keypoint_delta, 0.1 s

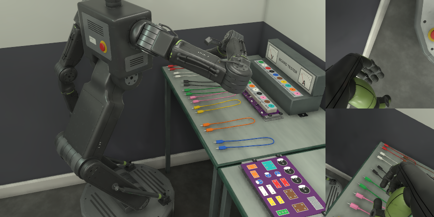R 183 710 1366, -27 96 -9, -32 0 95, 12, tips 17 28 107, 17 66 108, 7 44 75, -10 40 66, -21 39 60. L -523 1230 1412, -33 65 -68, 6 -71 -71, 36, tips 15 -21 124, 21 -72 126, 4 -73 125, -12 -73 122, -27 -75 109. Base. Camera 1668, 0 55 83, 100 1 0

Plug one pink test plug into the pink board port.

R500537500502501497499500505t500500500i500500500m499500500r500500500l500500500 L500500500500497497500503503t500500500i500500500m500499500r500500500l500499500 B500500500
